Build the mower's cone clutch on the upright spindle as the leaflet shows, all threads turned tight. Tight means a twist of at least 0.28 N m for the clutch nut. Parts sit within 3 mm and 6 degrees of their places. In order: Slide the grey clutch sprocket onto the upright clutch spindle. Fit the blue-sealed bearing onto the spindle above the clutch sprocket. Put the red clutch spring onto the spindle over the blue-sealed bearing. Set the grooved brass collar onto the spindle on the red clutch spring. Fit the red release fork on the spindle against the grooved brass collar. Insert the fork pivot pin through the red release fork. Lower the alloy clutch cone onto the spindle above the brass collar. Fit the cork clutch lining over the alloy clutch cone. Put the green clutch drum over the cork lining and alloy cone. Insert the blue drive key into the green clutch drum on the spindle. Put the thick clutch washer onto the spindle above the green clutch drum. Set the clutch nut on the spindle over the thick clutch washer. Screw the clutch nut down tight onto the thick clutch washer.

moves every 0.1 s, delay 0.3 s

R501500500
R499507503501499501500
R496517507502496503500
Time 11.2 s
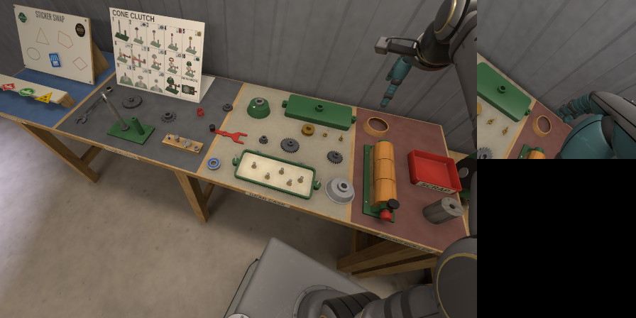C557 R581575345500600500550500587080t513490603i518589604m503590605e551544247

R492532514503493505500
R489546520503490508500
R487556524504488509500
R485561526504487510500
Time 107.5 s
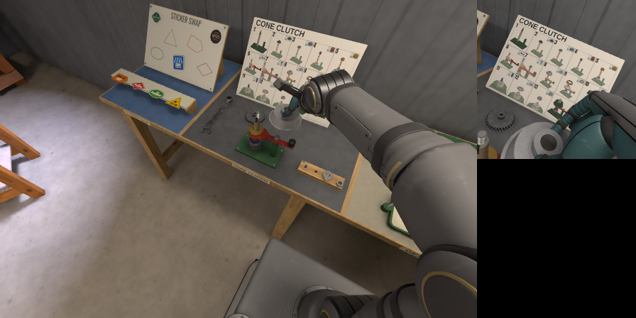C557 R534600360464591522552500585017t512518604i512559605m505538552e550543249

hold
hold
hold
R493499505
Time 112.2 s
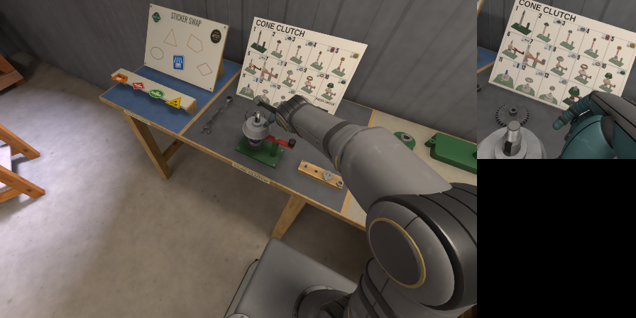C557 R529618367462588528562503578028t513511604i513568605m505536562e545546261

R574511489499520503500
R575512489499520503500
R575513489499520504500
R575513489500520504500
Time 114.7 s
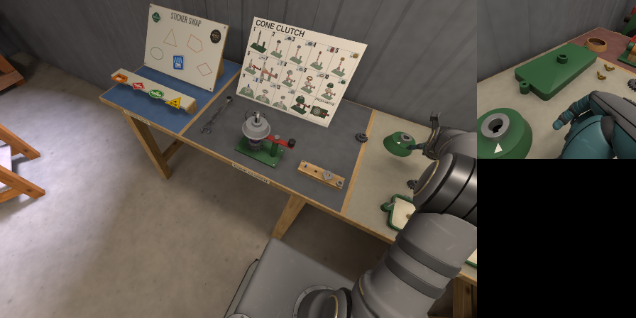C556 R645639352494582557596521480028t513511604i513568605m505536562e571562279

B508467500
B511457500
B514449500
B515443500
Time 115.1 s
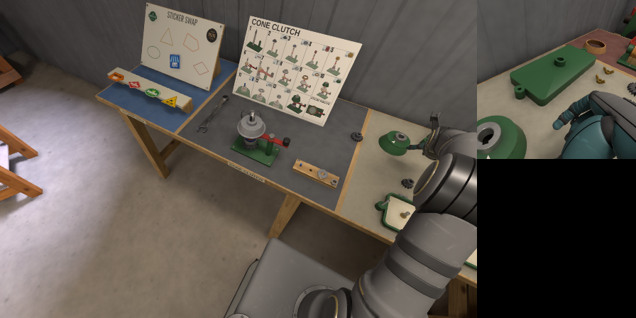C556 R650634348495582557595521479028t513511604i513568605m505536562e574557276

B516439500
B516436500
B516437499
B516439499
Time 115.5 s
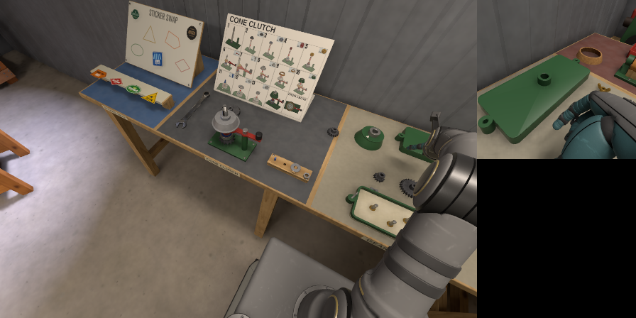C557 R650638350494582557596521480028t513511604i513568605m505536562e573561278

B515444500
B513451500
B510459500
B508469500
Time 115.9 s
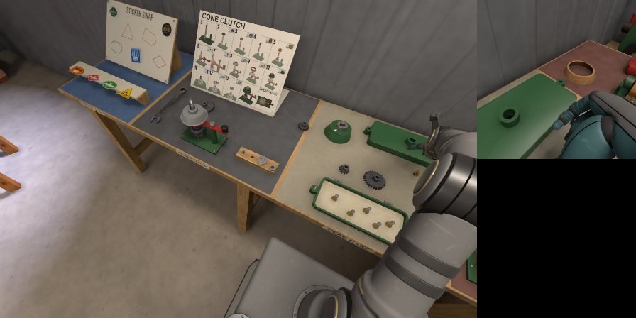C556 R649638348494582557595521479028t513511604i513568605m505536562e572561277

B505480500
B502491500
hold
hold
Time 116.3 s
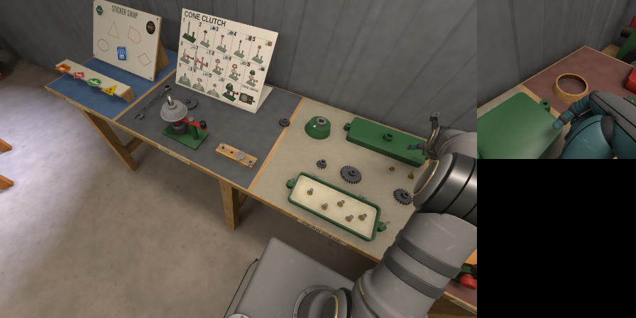C557 R651642352494582557596521480028t513511604i513568605m505536562e576565279

hold
hold
R511500498500502500500t500502500i500498500
R523499496501505501500t500508500i500492500
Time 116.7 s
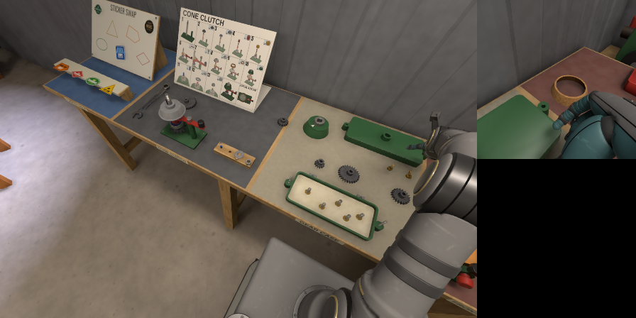C557 R650642352494582557596521480028t513511604i513568605m505536562e577565279

R539500493501508501500t500502500i500496500
R551501491502510502500t500506500i501494500
R559502490502512502500t500501500i500498500
R561504490503514502500t500504500i500495500
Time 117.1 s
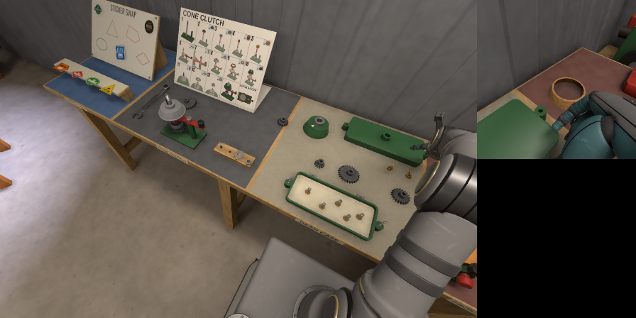C557 R654642352495581558595522477023t513514604i513564605m505536562e578566279

R554507492502514502500t500504500i500495500
R544509494502514501500i500496500
R530510497502512500500t500502500i500499500
R517509500501510500500t500506499i501493499
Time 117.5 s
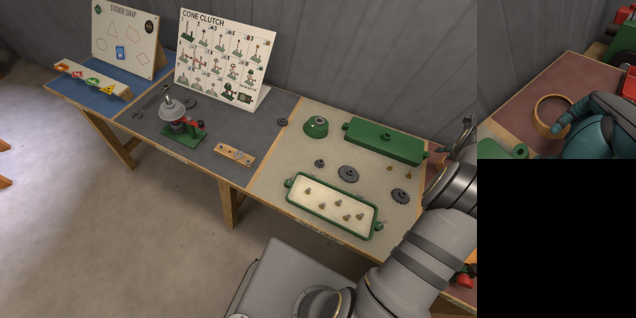C557 R673643349501580560590525465018t513517604i513560605m505536562e588574281

R508507501t500501500i500499500
Rt500504499i500496499
R501501500t499499500i499503500
hold
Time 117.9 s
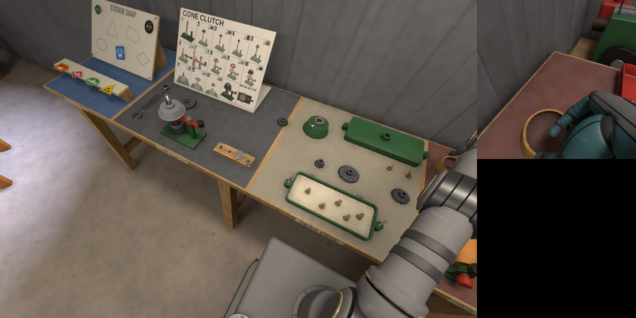C557 R682646348508579560585526454011t513522604i513555605m505536562e594584284

hold
hold
R501509503
R502518507
R502525509501501499500
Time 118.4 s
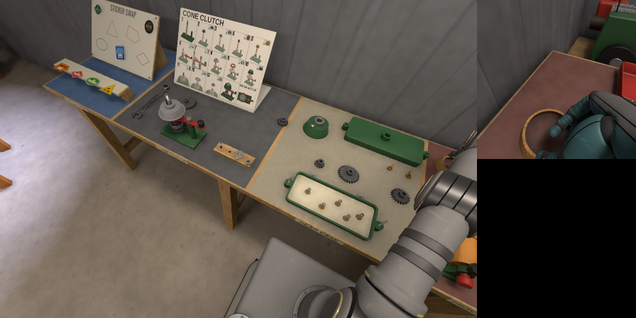C557 R683647348509579560584526453012t513522604i513556605m505536562e594586285

R500526508
R497524506
R496519504500500500500
R497513502
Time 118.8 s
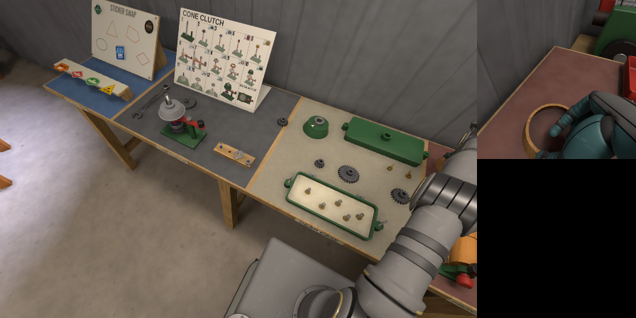C557 R683652350510579560584526453012t513522604i513556605m505536562e595590286

hold
hold
hold
hold
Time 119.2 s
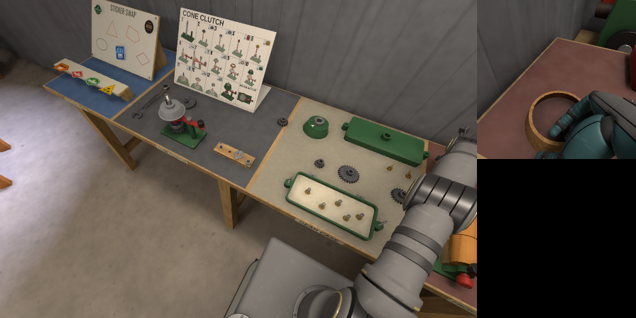C557 R682658352510579561584526452012t513522604i513556605m505536562e595593288

Rt500504500i500496500
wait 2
Rt500503500i500496500
Rt500503500i500496500
hold
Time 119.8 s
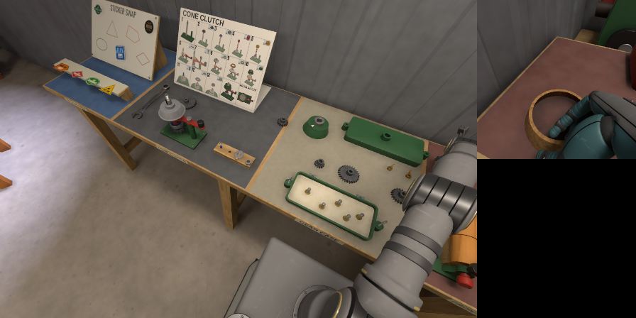C557 R682659352510579561584526452008t513524604i513554605m505536562e595594288

Rt500503500i501496500
Rt500503500i501496500
Ri501496500
Rt500503500i500496500
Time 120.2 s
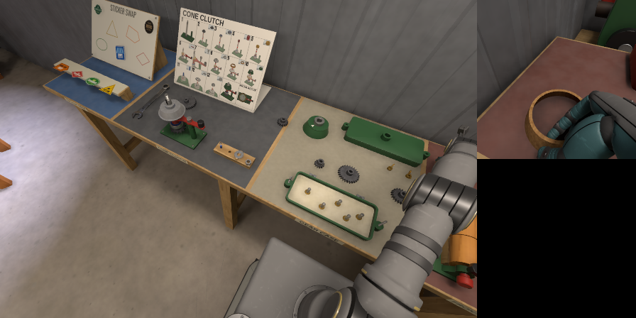C557 R682659352510579561584526452003t513527604i513550605m505536562e595593288

Rt500503500i500496500
Rt500503501i500496500
Rt500501500i500498499
Rt500506498i501493497m500500499
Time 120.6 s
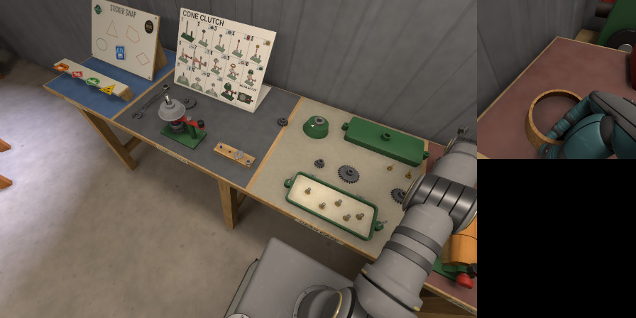C557 R682659352510579561584526452000t513530604i514546605m505536562e595593288

Rt501511495i502489495m500500497
Rt501514494i502489495
R500498500499501499500t502516494m500500497
R499496500496503498500t501519494i502488495m500500497
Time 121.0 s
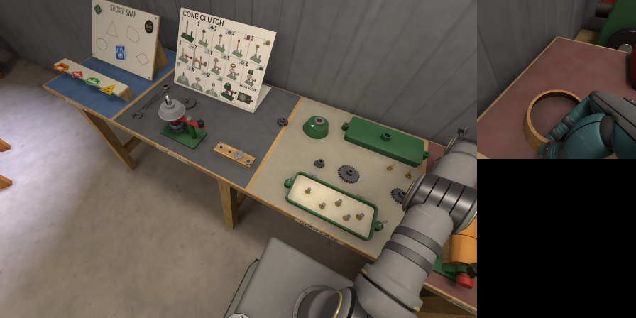C557 R682659352510579561584526452000t513530605i514543605m505536562e595593288

R499493501495504496500t501518495
R499491501494504496500m500500497
R498484501495501496500
R494474500497496498500t503515494i501485493m500500497
